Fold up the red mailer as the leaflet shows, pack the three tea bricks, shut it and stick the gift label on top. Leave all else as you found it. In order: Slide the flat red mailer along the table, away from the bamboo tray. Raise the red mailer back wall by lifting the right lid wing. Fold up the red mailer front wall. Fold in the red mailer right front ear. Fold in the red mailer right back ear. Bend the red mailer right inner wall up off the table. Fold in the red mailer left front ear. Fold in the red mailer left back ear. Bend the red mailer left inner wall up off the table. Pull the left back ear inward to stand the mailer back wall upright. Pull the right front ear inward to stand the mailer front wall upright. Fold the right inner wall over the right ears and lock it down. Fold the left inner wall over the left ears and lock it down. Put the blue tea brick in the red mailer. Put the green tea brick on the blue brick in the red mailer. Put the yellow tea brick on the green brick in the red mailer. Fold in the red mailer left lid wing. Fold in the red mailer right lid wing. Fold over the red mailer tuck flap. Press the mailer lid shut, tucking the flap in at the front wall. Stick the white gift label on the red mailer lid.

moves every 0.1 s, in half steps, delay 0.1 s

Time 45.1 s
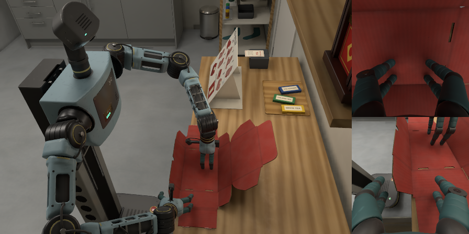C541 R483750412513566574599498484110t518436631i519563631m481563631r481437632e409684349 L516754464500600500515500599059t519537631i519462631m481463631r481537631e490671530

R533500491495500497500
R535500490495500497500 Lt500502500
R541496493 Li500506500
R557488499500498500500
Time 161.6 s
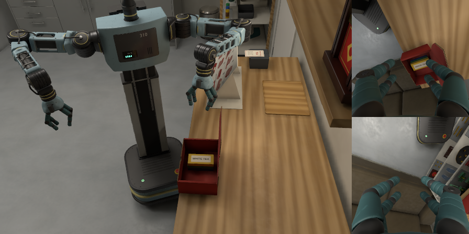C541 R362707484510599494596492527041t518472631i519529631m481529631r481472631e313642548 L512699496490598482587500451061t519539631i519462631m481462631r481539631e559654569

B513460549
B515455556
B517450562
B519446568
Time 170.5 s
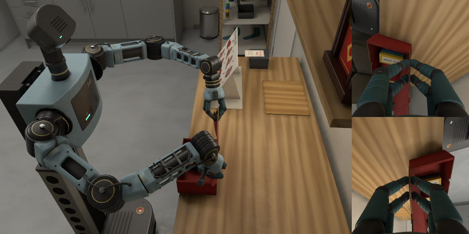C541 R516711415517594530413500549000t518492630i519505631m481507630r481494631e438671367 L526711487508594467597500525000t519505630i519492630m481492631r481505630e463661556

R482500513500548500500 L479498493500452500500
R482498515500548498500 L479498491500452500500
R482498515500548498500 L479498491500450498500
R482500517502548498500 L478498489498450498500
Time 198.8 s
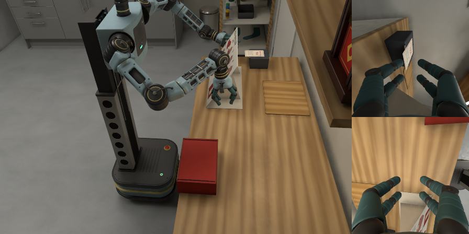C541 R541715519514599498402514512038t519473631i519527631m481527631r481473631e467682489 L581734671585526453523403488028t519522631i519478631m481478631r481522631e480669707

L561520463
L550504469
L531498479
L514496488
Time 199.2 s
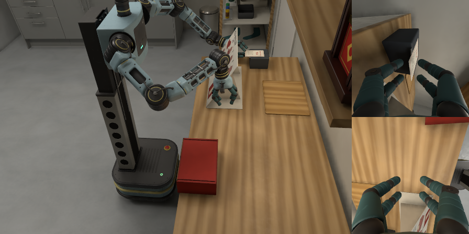C541 R541715519514599498402514512038t519473631i519527631m481527631r481473631e467682489 L591738665585526453523403488028t519522631i519478631m481478631r481522631e488673699

L503498495
hold
hold
hold
hold
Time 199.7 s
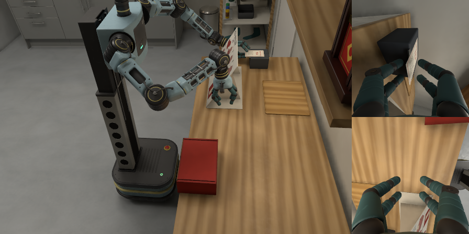C541 R541715519514599498402514512038t519473631i519527631m481527631r481473631e467682489 L593738665585526454523403488028t519522631i519478631m481478631r481522631e488674698

Lt500495500i500504500m500506500r500495500
hold
Lt500495500i500504500
Lt500495500i500504500m500506500r500495500
Lt500495500i500504500m500506500r500495500
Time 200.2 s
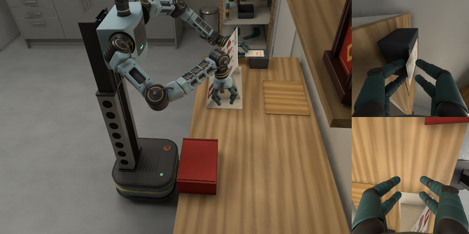C541 R541715519514599498402514512038t519473631i519527631m481527631r481473631e467682489 L593738665585526454523403488018t519516631i519483631m481484631r481517631e488674698

Lt500495500i500504500r500495500
Lt500495500i500504500m500506500r500495500
Lt500495500i500504500m500506500r500495500
Lt500495500i500504500m500506500r500495500
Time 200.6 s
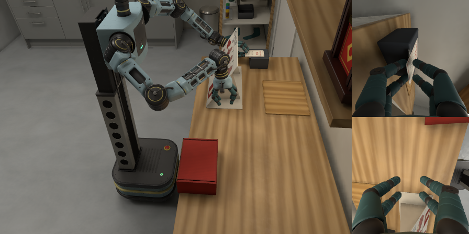C541 R541715519514599498402514512038t519473631i519527631m481527631r481473631e467682489 L593738665585526454523403488007t519510631i519487631m481491631r481511631e488674698

Lt500495500i500504500m500505500r500495500
Lt500495500i500504500r500495500
Lt500499500i500504501r500500499
Li500502500m500502499r500500499
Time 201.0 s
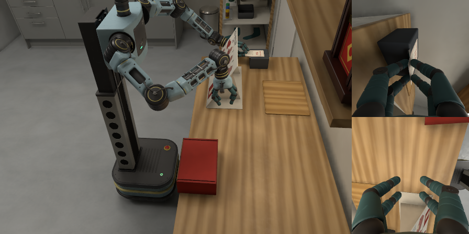C541 R541715519514599498402514512038t519473631i519527631m481527631r481473631e467682489 L592738665585526454523403488000t519507632i519491631m481493632r481508632e488673698

Lt500495498i500505498m500509496r500493497
Lt500490495i500510494m500514493r500486494
Lt500487494i500514492m500518491r500482492
hold
L496490501
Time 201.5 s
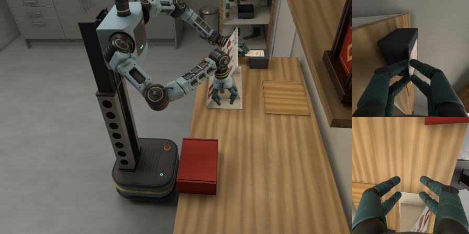C541 R541715519514599498402514512038t519473631i519527631m481527631r481473631e467682489 L593738665585526454523403488000t519505631i519493630m481495631r481507631e488673698

L492474501m500517491
L477456509t500490495
L453438523
L426434537
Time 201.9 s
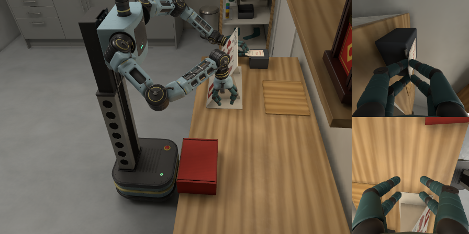C541 R541715519514599498402514512038t519473631i519527631m481527631r481473631e467682489 L591734665585526454523403488000t519504630i519492630m481495631r481506631e484670704

L406446548
L394462553
L389470556
L385472555
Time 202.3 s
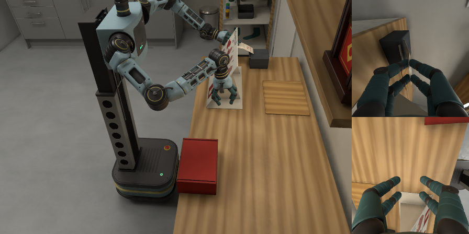C541 R541715519514599498402514512038t519473631i519527631m481527631r481473631e467682489 L576726674585526454523403488000t519504630i519492630m481495631r481506631e468662715

L380474549
L376476540
L373478530
L371480518e391464514
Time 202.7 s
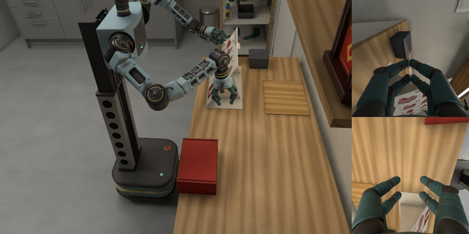C541 R541715519514599498402514512038t519473631i519527631m481527631r481473631e467682489 L556722682585526454523403488000t519504630i519492630m481495631r481506631e450656721

L370482508e391466503
L369486500500500500500
L368486495
L390490493
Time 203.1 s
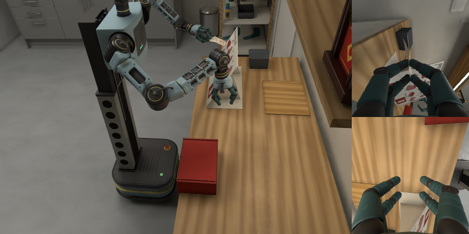C541 R541715519514599498402514512038t519473631i519527631m481527631r481473631e467682489 L534719684585526455523403488000t519504630i519492630m481495631r481506631e431650720

L432492493
hold
hold
hold
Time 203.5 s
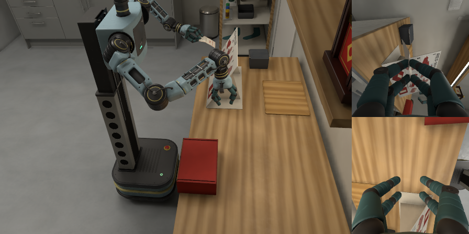C541 R541715519514599498402514512038t519473631i519527631m481527631r481473631e467682489 L523718684585526455523403488000t519504630i519492630m481495631r481506631e426646719

hold
hold
Lt500492496m500518490
B500498500
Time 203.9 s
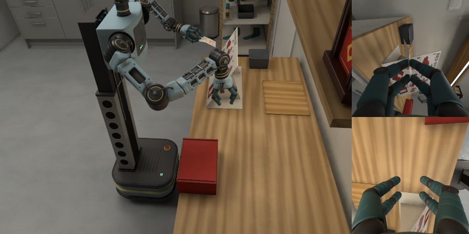C541 R541715519514599498402514512038t519473631i519527631m481527631r481473631e467682489 L523718684585526454523403488000t519504630i519492630m481495631r481506631e426646719

B498491500
B497482500
B495472499
B493463499
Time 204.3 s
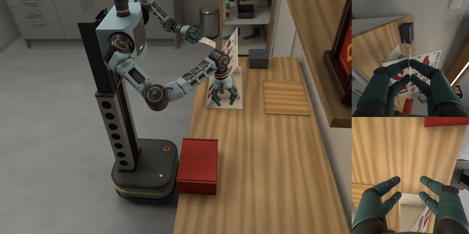C541 R540715515514599498402514512038t519473631i519527631m481527631r481473631e464682483 L522718680585526454523403488000t519504630i519492630m481495631r481506631e424646713

B492454499
B491447499
B490441498
B488436498
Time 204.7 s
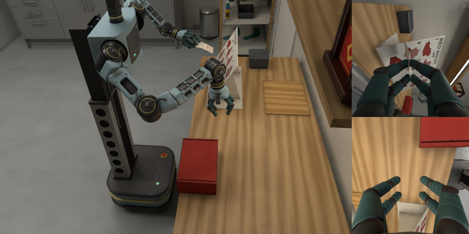C541 R533715495514599498402514513038t519473631i519527631m481527631r481473631e457682462 L515718660585526454523403488000t519504630i519492630m481495631r481506631e418646692

B488432498
L496498499 B487430498
B487429498
B487430498
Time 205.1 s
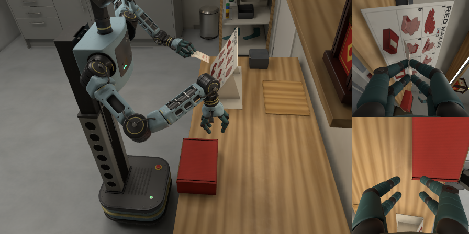C541 R523715467514599498402514513038t519473631i519527631m481527631r481473631e447682434 L507718631585526454523403487000t519504630i519492630m481495631r481506631e409646664

B488432499
B489436499
B490440498
B490446498
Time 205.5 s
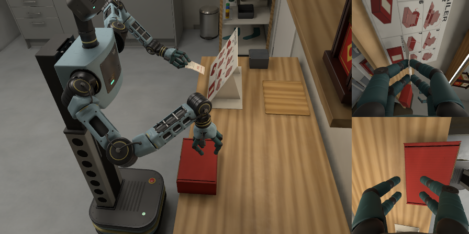C541 R514715439514599498402514514038t519473631i519527631m481527631r481473631e438682408 L498718604585526453523403487000t519504630i519492630m481495631r481506631e401646638

B491453499
B493461499
B495470499
B497480499
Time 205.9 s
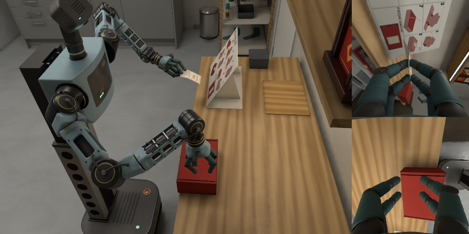C541 R507715420514599498402514514038t519473631i519527631m481527631r481473631e432682391 L492717585584526453523403487000t519504630i519492630m481495631r481506631e395646621

B498490500
hold
hold
hold
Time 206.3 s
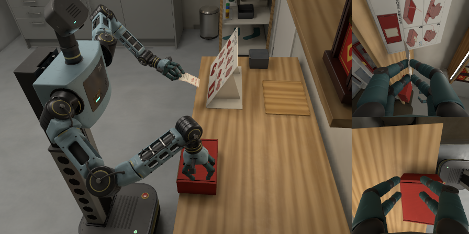C541 R506715417514599498402514514038t519473631i519527631m481527631r481473631e431682389 L491718582584526453523403487000t519504630i519492630m481495631r481506631e394646619

hold
hold
L511496456
L527496419500498500500
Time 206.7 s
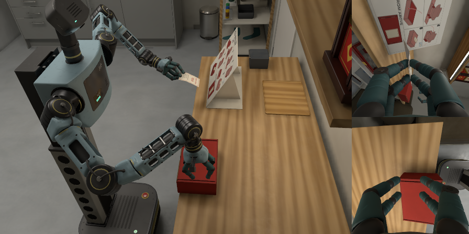C541 R506715417514599498402514514038t519473631i519527631m481527631r481473631e431682389 L491718582584526453523403487000t519504630i519492630m481495631r481506631e395647619

L538494386
L539492378500498500500e555546511
L532492373e586532508
L524496373e610518507
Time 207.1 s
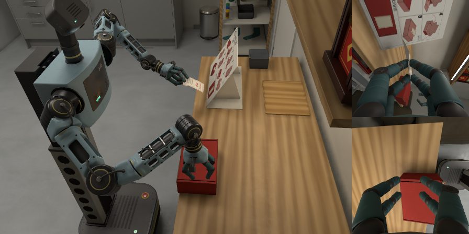C541 R506715417514599498402514514038t519473631i519527631m481527631r481473631e431682389 L497717564585525454522403488000t519504630i519492630m481495631r481506631e403654621

L518500372
L510502373
L504502372i500514494m500519489r500483491
L498502373
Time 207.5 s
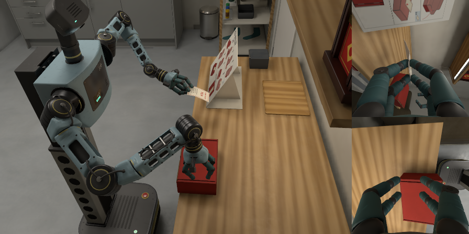C541 R506715417514599498402514514038t519473631i519527631m481527631r481473631e431682389 L501717542585525454522403488000t519504630i519492630m481495631r481506631e423659619

L493502371
L492500372
L488500372e626544417
L486502373e620544402
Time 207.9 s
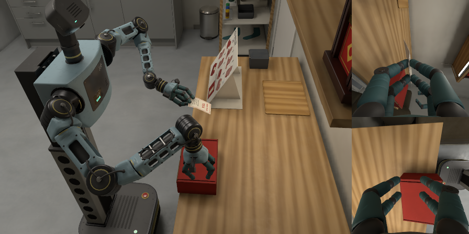C541 R506715417514599498402514514038t519473631i519527631m481527631r481473631e431682389 L501717520585526454523403488000t519504631i519493630m481495631r481506631e445666609

L485502371
L485502371
L485500371500500500500
L485500371
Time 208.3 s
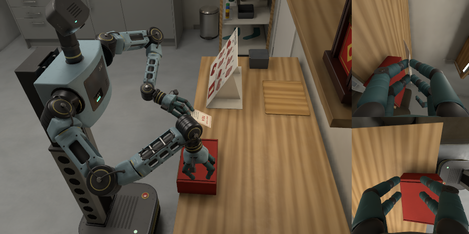C541 R506715417514599498402514514038t519473631i519527631m481527631r481473631e431682389 L499718498585526454523403488000t519504631i519493630m481495631r481506631e462675590

L485500371e552540372
L485500371
L486500373
L486502373
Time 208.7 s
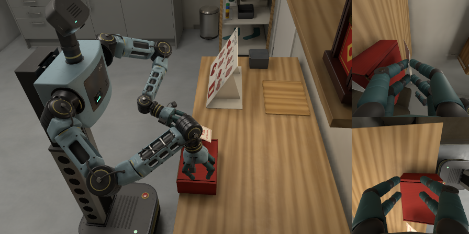C541 R506715417514599498402514514038t519473631i519527631m481527631r481473631e431682389 L497718476585526455523403487000t519504631i519493630m481495631r481506631e469682568

L486500375
L485500381
L489500417
hold
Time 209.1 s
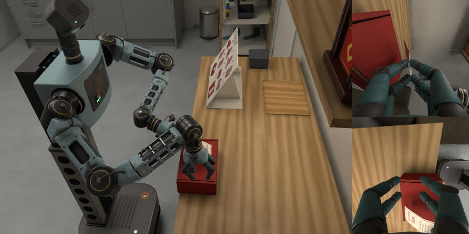C541 R506715417514599498402514514038t519473631i519527631m481527631r481473631e431682389 L495719455585526455523403487000t519504631i519493630m481495631r481506631e469686549

L496500490
hold
hold
hold
